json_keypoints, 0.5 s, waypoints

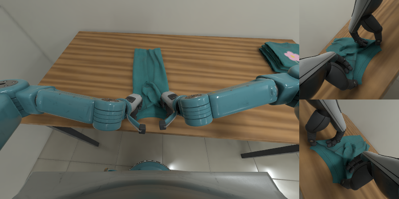R 397 -72 17, 1 0 -100, 96 28 1, 31, tips 15 23 125, 21 69 125, 4 70 125. L 386 57 17, 1 -1 -100, -96 27 -1, 31, tips 15 -23 125, 21 -69 125, 4 -69 125. Base. Head 0 58. Camera 171 0 464, 53 0 -85, 0 -100 0
{"right": {"points": [396.3, -72.4, 137.2, 372.4, -79.6, 17.1, 421.8, -65.3, 17.4], "thumb": [15.2, 23.2, 124.6], "index": [20.9, 69.4, 125.2], "middle": [4.1, 69.9, 125.2]}, "left": {"points": [385.2, 57.3, 137.0, 361.4, 63.7, 16.7, 411.0, 49.7, 17.2], "thumb": [15.2, -22.8, 124.8], "index": [21.2, -69.1, 124.9], "middle": [4.2, -69.5, 124.7]}, "base": [0.0, 0.0, 0.000], "head": [0.001, 1.014]}

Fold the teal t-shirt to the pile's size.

{"right": {"points": [397.1, -72.1, 134.2, 380.3, -77.3, 14.3, 413.6, -67.7, 14.2], "thumb": [15.3, 32.9, 124.6], "index": [20.9, 62.2, 125.2], "middle": [4.1, 62.5, 125.1]}, "left": {"points": [385.4, 56.9, 134.3, 369.9, 61.1, 14.3, 401.3, 52.2, 14.4], "thumb": [15.3, -34.0, 124.8], "index": [21.2, -60.0, 125.8], "middle": [4.2, -61.5, 125.5]}}
